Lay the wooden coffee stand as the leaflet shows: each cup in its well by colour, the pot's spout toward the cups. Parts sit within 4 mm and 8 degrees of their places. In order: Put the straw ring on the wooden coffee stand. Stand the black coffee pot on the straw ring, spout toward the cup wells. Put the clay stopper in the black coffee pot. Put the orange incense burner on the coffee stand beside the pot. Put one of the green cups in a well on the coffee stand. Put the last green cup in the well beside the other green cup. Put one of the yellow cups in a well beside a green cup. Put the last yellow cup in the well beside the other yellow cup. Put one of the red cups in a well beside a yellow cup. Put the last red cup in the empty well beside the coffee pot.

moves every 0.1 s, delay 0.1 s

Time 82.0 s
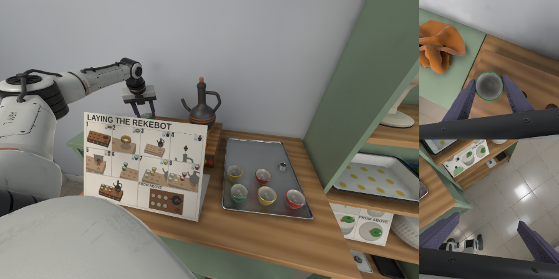C536 R604548236521597515557500418128e604514159 L415595425488593534594500533058e403532330 E540537

hold
hold
hold
L500492500
L501484500
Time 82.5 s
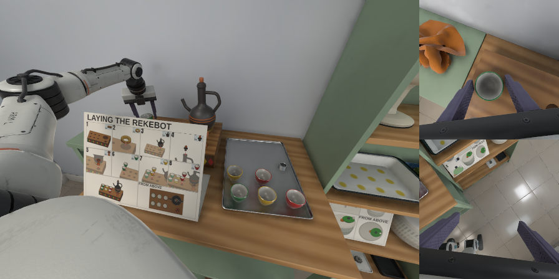C536 R604548236521597515557500418128e604514159 L415595425488593534594500533069e403532330 E540537

L505479497
L510477493500501500500
L520476487499503500500
L530475481498504500500e498492497
